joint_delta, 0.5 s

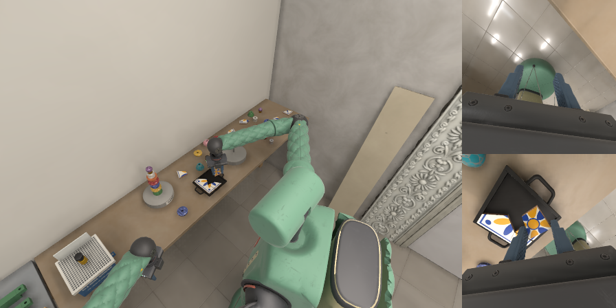R joints 55 81 -58 133 85 -92 103, 525 -414 94, -1 0 -100, -79 -61 1, 40. L joints 107 52 -114 138 -91 75 -87, 519 173 96, 0 0 -100, 18 -98 0, 52. Torso joints 612. Base. Camera 88 359 1139, 29 -64 -71, -91 -41 -1

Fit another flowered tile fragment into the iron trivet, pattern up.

R484438485478451497550495 L500500500502500500502500 B500500500
